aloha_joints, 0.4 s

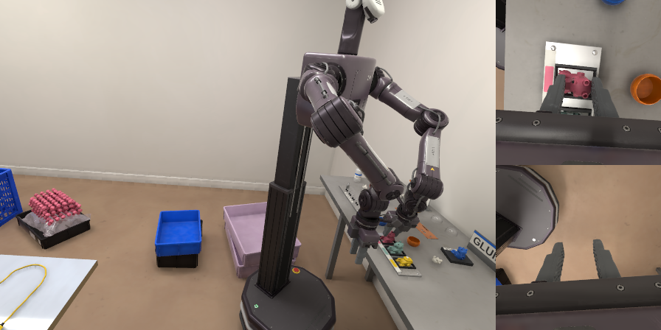R joints 77 51 -124 109 -50 -22 -81, 334 -238 101, -1 -2 -100, 69 -73 1, 37. L joints 67 2 -121 66 -71 -2 114, 359 79 49, -23 25 -94, 71 70 1, 33. Torso joints 918. Base. Camera 526 -1031 690, -61 69 -38, 72 68 8
[1.172, 0.037, -2.120, 1.145, -1.234, -0.028, 1.985, 0.30, 1.338, 0.893, -2.167, 1.903, -0.879, -0.381, -1.406, 0.34, 0.918, 0.000, 0.000, 0.000]

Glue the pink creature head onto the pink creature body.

[1.182, 0.048, -2.109, 1.176, -1.241, -0.038, 2.000, 0.23, 1.338, 0.897, -2.168, 1.908, -0.878, -0.385, -1.405, 0.34, 0.918, 0.000, 0.000, 0.000]
